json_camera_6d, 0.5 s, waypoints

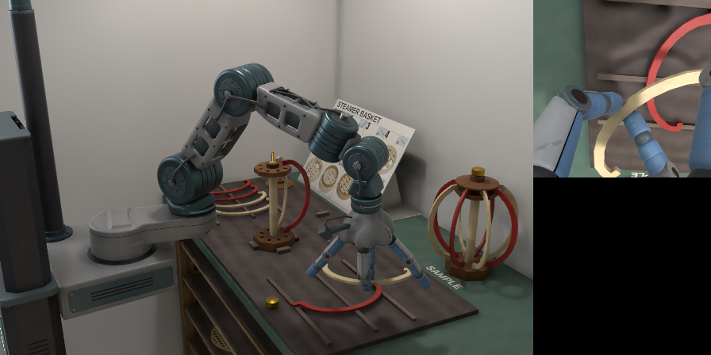R 203 207 1283, 7 93 36, 29 -37 89, 9, tips 0 -12 157, 115 0 146, 0 16 157, -112 0 148. Base. Camera 753, -2 -94 -35
{"arm": {"position": [0.203, 0.207, 1.283], "rotation": [-0.955, -0.044, 0.292, 0.288, -0.366, 0.885], "gripper": 0.009, "thumb": [0.000, -0.012, 0.157], "index": [0.115, 0.000, 0.146], "middle": [0.000, 0.016, 0.157], "ring": [-0.112, 0.000, 0.148]}, "base": [0.000, 0.000, 0.000]}

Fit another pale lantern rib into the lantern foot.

{"arm": {"position": [0.176, 0.191, 1.285], "rotation": [-0.268, -0.341, 0.901, 0.957, -0.207, 0.206], "gripper": 0.000, "thumb": [0.000, -0.010, 0.156], "index": [0.115, 0.000, 0.146], "middle": [0.000, 0.011, 0.155], "ring": [-0.109, 0.000, 0.149]}, "base": [0.000, 0.000, 0.000]}
